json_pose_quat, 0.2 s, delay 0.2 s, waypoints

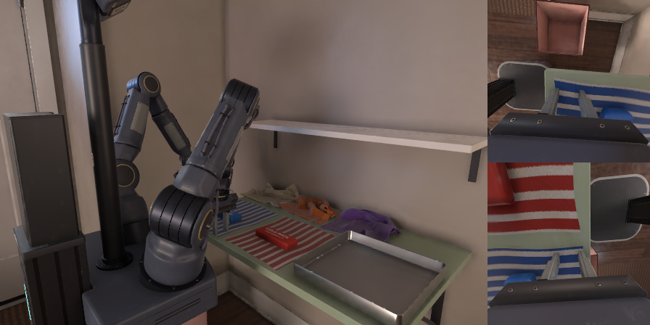R 356 62 13, 0 0 -100, -100 0 0, 36. L 359 266 13, 0 1 -100, 100 0 0, 38. Base. Camera -248 -771 489, 64 74 -22, 76 -65 -1
{"right": {"position": [0.356, 0.062, 0.013], "rotation": [0.000, -0.708, 0.706, -0.001], "gripper": 0.036}, "left": {"position": [0.359, 0.266, 0.013], "rotation": [0.002, -0.707, -0.707, -0.003], "gripper": 0.038}, "base": [0.000, 0.000, 0.000]}

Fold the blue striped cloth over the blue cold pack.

{"right": {"position": [0.356, 0.062, 0.010], "gripper": 0.029}, "left": {"position": [0.359, 0.267, 0.011], "rotation": [0.002, -0.707, -0.707, -0.002], "gripper": 0.028}, "base": [0.000, 0.001, 0.000]}
